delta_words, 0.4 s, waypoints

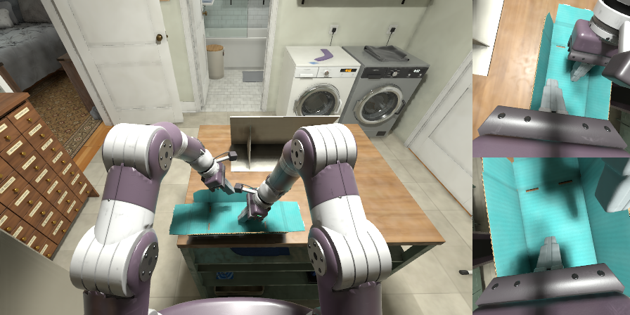R 23 683 398, -46 89 0, -2 -1 100, 0. L -22 609 466, 49 87 1, 1 1 -100, 0. Base. Camera 1563, 0 69 72, 100 0 0

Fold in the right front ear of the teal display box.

R down 9 tipaway 0 L left 48 up 9 away 21 tipaway 4 tipleft 2
